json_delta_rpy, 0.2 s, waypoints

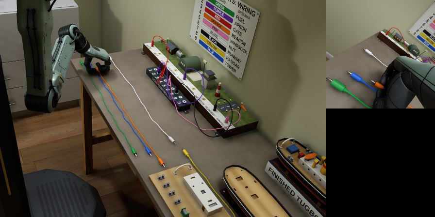R 356 252 -2, 4 1 -100, 100 2 4, 5, tips 22 38 127, 24 71 131, 8 52 89, -13 49 80. Base. Camera -91 -1141 916, 41 69 -60, 89 -44 10

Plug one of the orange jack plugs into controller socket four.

{"arm": {"position": {"x": 1.7, "y": -0.5, "z": -3.0}, "rotation": {"roll": -0.2, "pitch": -0.1, "yaw": 0.0}, "thumb": {"thumb_x": 0.0, "thumb_y": -2.6, "thumb_z": 1.2}, "index": {"index_x": 0.0, "index_y": -5.1, "index_z": 0.0}, "middle": {"middle_x": 0.0, "middle_y": 0.5, "middle_z": -0.3}, "ring": {"ring_x": 0.0, "ring_y": -0.6, "ring_z": -0.7}}}
